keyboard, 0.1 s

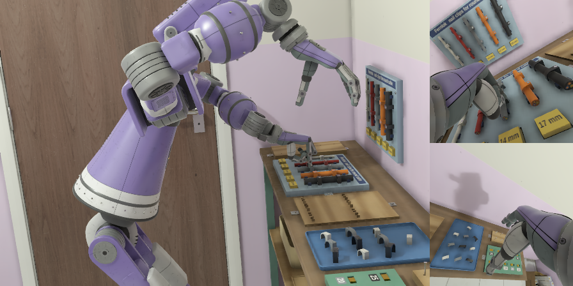R 221 267 1350, 0 100 0, 97 0 -26, 96, tips 15 -12 123, 21 106 124, 4 106 125, -13 107 122. L 260 599 1976, 36 93 -8, -93 36 -4, 0, tips 21 -44 80, 17 -47 124, 7 -43 74, -10 -40 66. Base. Camera 626, -2 25 97, 100 8 0

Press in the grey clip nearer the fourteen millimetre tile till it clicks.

L> r6 w1
